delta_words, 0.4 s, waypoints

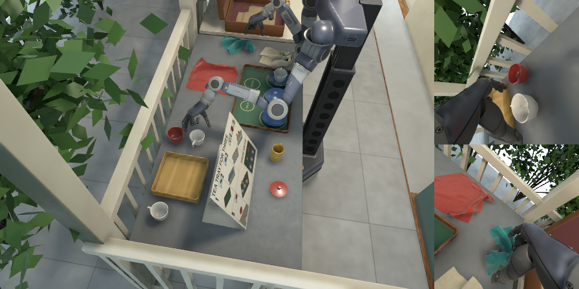R 224 1117 1607, 0 100 0, -99 0 17, 62, tips 15 -6 124, 15 99 125, 6 44 74, -10 40 66, -21 39 60. L -99 1164 918, 9 88 -46, 98 -1 19, 96, tips 15 12 123, 24 -105 124, 7 -106 126, -10 -40 66, -22 -39 60. Base. Camera 1270, 0 82 57, 100 0 0

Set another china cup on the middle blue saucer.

R right 0 close 1i500499500m500500499r500500499l499500499 L down 4 near 1t500499500i500500500m500500500r500500500l500500499 B500500500
